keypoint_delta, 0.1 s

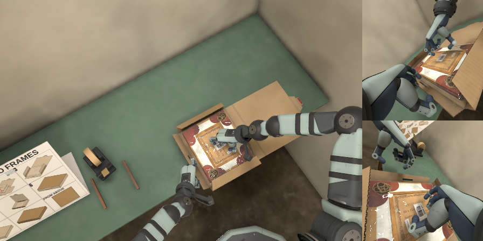R 73 1261 361, -12 97 -20, -92 -3 39, 31, tips 13 10 92, 13 70 93, 6 36 62, -8 34 55. L -21 1261 265, 28 93 23, 12 20 -97, 31, tips 13 -10 91, 13 -69 93, 5 -37 62, -8 -34 55. Base. Camera 2099, -6 93 35, 100 6 0

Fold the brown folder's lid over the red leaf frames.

R558487503495507510473495526t500489511i500509511m500500500r500500500 L499495510525495490513492515t500511511i500490511m500500499r500500499 B500500500
